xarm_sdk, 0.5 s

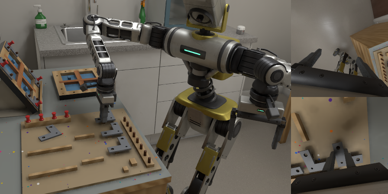R 375 -224 36, 6 -3 -100, -45 -89 0, 29. L 330 369 204, 0 0 -100, 42 -91 0, 110. Base. Camera 1069 597 671, -68 -58 -45, -67 74 6
right.set_servo_cartesian([374.5, -224.4, 35.6, 179.8, -3.7, -26.8])
right.set_gripper_position(222)
left.set_servo_cartesian([329.6, 369.5, 203.9, -179.9, 0.1, 25.0])
left.set_gripper_position(850)
base.move(0.0, 0.0, 0.0)

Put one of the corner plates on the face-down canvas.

right.set_servo_cartesian([355.9, -277.1, 80.8, 179.9, -3.9, -17.6])
right.set_gripper_position(0)
base.move(-0.1, 0.0, 0.0)
